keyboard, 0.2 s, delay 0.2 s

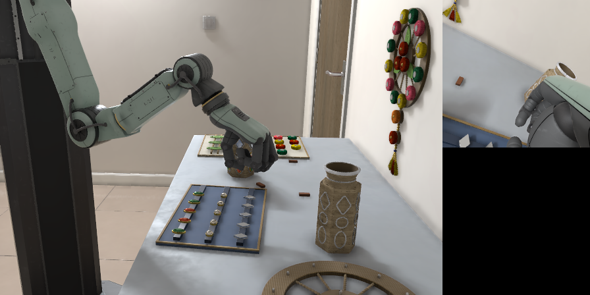R 65 326 893, 2 100 4, 92 0 -38, 9, tips 22 36 129, 24 75 131, 8 52 90, -13 48 80. Camera 431, 0 29 96, 100 -1 0

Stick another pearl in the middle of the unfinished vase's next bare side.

> a17 f20 w14 q8 x3 thumb -1 -1 1 index -1 2 2 middle 0 1 2 ring 0 0 1
